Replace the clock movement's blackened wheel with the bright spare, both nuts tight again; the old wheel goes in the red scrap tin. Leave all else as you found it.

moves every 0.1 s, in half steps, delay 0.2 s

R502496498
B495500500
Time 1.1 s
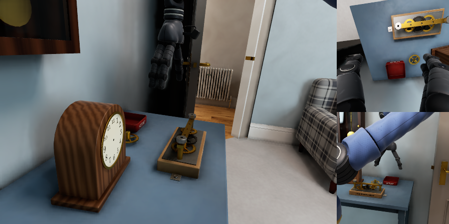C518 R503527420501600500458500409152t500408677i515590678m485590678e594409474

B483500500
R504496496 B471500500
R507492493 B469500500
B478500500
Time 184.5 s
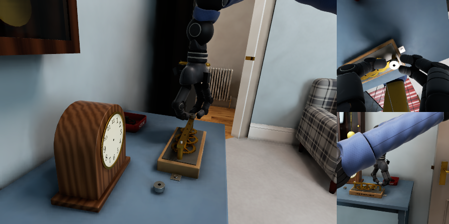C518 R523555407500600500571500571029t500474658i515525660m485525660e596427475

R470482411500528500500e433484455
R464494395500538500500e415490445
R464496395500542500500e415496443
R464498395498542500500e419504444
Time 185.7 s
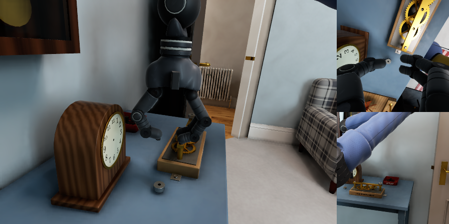C518 R504551351500600501600500500031t500472658i515526660m485526660e552423438

R497544488500510500500
R502522496
hold
hold
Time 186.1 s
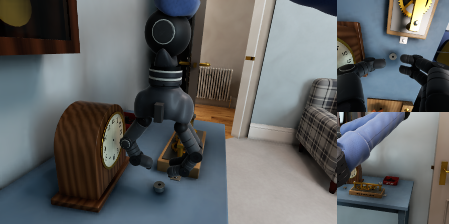C518 R501563343501600501598499482031t500472658i515526660m485526660e543432432

hold
R500514498
R498530498
R498540498
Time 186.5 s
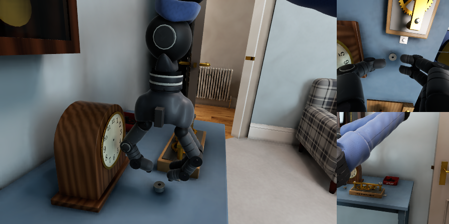C518 R501564343500600500598500482031t500472658i515526660m485526660e542433432

R500540498500500502500t500504500i500496500m500496500
R502532498t500505500i500495500m500495500
R502518498m500495500
R502508498t500503500i500496500m500495500
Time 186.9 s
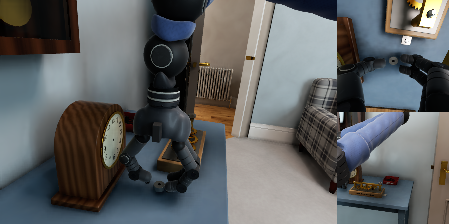C518 R500572343500600500598500482030t500473658i515526660m485526660e540439432

Rt500502500i500497500
Rt500498500i500499500m500499500
Rt500500499i500498499m500498499
Rt500503499i500497499m500496499
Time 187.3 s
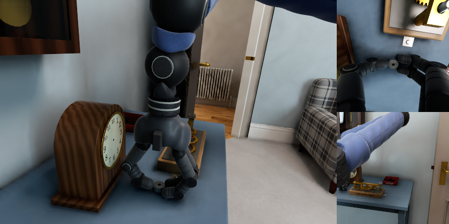C518 R501575343500600500598500482020t500478658i515520660m485520660e539441432

Rt500505498i500496498m500496498
Rt500504501i500496501m500496501
Rt500499501i500501501m500500501
Rt500501500i500499500m500499500
Rt500503498i500498498m500498498
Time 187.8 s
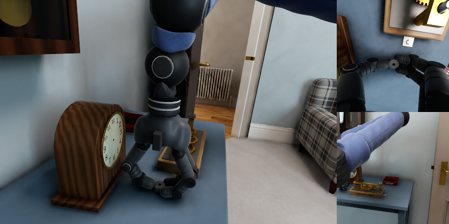C518 R500575343500600500598500482015t500480658i515517659m485517659e539441432

Rt500504498
hold
Rt500504499i500496499m500497499
hold
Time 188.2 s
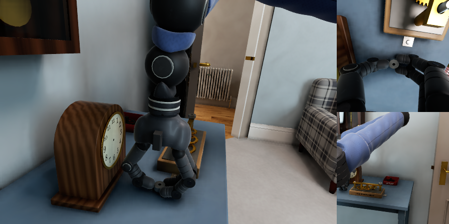C518 R500575343500600500598500482014t500480658i515517659m485516659e539441432

hold
R502486498t500504498m500497499
R502474498e508482503
R502468498e510478503
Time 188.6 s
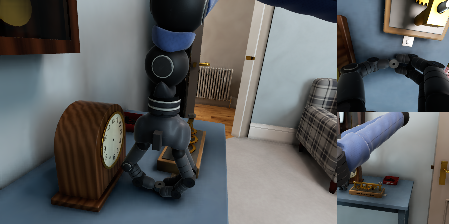C518 R500575343500600500598500482013t500481658i515517659m485516659e539441432

R502468498e511482505
R500480498e506490503
R500492498
hold
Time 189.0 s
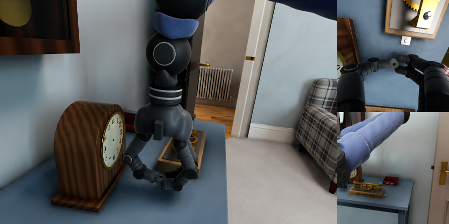C518 R501569343500600500598500482013t500481658i515517660m485515659e541437432

hold
R502478498500478500500
R502456500500452500500
R502448502500430500500
